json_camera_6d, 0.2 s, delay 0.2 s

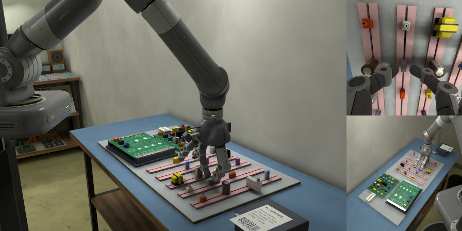R 115 174 1040, 2 96 29, -51 -24 83, 20, tips 0 -23 176, 30 124 157, 0 21 178, -30 124 157. Base. Camera 1301, -3 -96 -27
{"arm": {"position": [0.115, 0.174, 1.040], "rotation": [-0.859, 0.165, -0.485, -0.512, -0.239, 0.825], "gripper": 0.020, "thumb": [0.000, -0.023, 0.176], "index": [0.030, 0.124, 0.157], "middle": [0.000, 0.021, 0.178], "ring": [-0.030, 0.124, 0.157]}, "base": [0.000, 0.000, 0.000]}

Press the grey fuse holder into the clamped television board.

{"arm": {"position": [0.116, 0.185, 1.043], "rotation": [-0.859, 0.167, -0.484, -0.512, -0.238, 0.826], "gripper": 0.020, "thumb": [0.000, -0.023, 0.176], "index": [0.030, 0.124, 0.157], "middle": [0.000, 0.021, 0.178], "ring": [-0.030, 0.124, 0.157]}, "base": [0.000, 0.000, 0.000]}
